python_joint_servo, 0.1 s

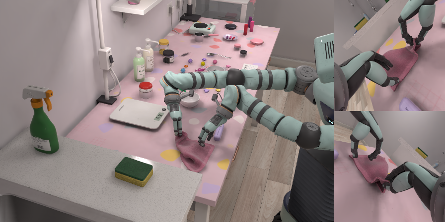R joints 111 51 -52 30 149 -97 -30, 781 -216 39, -2 28 -96, 43 87 24, 0, tips 14 33 104, 17 46 105, 3 43 104. L joints 126 7 -64 49 80 -114 130, 708 -138 34, 15 -10 -98, -89 -44 -9, 33, tips 13 -16 105, 18 -62 105, 3 -62 105. Torso joints 16. Camera 1295 818 917, -34 -76 -56, -92 40 1
right.servo_j([1.934, 0.882, -0.900, 0.532, 2.604, -1.685, -0.517])
right.gripper.move(0.000)
right.move_thumb(0.014, 0.033, 0.104)
right.move_index(0.017, 0.046, 0.105)
right.move_middle(0.003, 0.043, 0.104)
left.servo_j([2.198, 0.123, -1.118, 0.857, 1.389, -1.986, 2.271])
left.gripper.move(0.033)
left.move_thumb(0.013, -0.016, 0.105)
left.move_index(0.018, -0.062, 0.105)
left.move_middle(0.003, -0.062, 0.105)
torso.move(0.016)

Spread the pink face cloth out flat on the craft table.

right.servo_j([1.932, 0.884, -0.900, 0.541, 2.602, -1.680, -0.514])
right.move_thumb(0.014, 0.046, 0.098)
right.move_index(0.017, 0.037, 0.101)
right.move_middle(0.004, 0.040, 0.102)
left.servo_j([2.197, 0.122, -1.118, 0.858, 1.389, -1.987, 2.273])
left.move_middle(0.004, -0.062, 0.105)
